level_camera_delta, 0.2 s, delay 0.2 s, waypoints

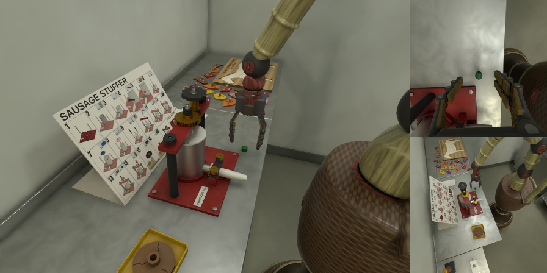R 156 511 700, 1 100 0, 95 -1 -31, 83. Camera 560, 1 58 81, 100 -2 0

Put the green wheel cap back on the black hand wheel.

R500526500500500500457
